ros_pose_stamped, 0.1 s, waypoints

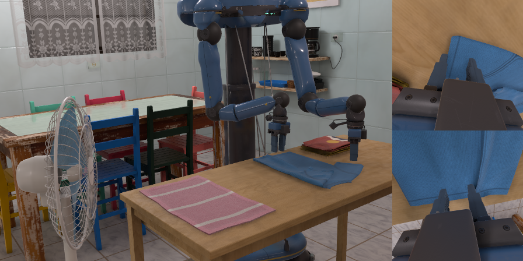R 297 24 825, 3 -8 -100, 33 -94 9, 37. L 524 261 824, 0 0 -100, 79 -62 0, 37. Base. Camera 1998 -805 1348, -94 25 -22, 26 96 -4
right_pose: {position: {x: 0.2972, y: 0.0244, z: 0.8254}, orientation: {x: 0.985, y: 0.168, z: 0.007, w: 0.043}}
right_gripper: {position: 0.0366}
left_pose: {position: {x: 0.5238, y: 0.2613, z: 0.8238}, orientation: {x: -0.899, y: -0.438, z: 0.000, w: 0.002}}
left_gripper: {position: 0.0371}
base: {forward: 0.0000, left: 0.0000, turn_left: 0.000}

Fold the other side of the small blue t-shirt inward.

right_pose: {position: {x: 0.2861, y: 0.0573, z: 0.8248}, orientation: {x: 0.986, y: 0.168, z: 0.004, w: 0.016}}
left_pose: {position: {x: 0.5232, y: 0.2620, z: 0.8244}, orientation: {x: -0.902, y: -0.432, z: 0.000, w: 0.002}}
base: {forward: 0.0003, left: 0.0005, turn_left: 0.001}
